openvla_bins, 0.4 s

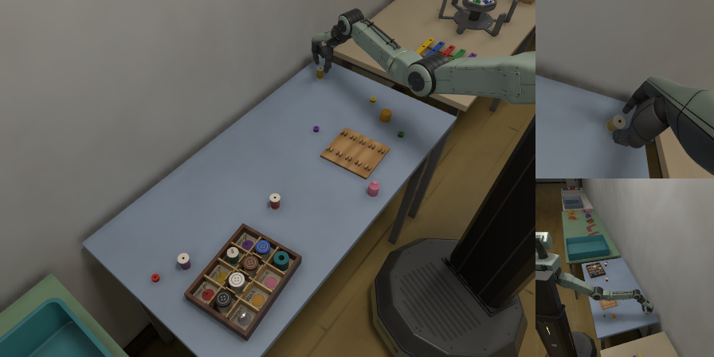R 205 -436 1607, 4 64 77, -46 -67 58, 26, tips 19 25 149, 19 87 150, 8 53 90, -13 49 80. Base. Camera 1025, -4 -64 -77

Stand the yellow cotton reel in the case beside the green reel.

128 135 136 128 128 128 28 128 132 128 129 122 128 128 128 128 128 128 128 128 128 128
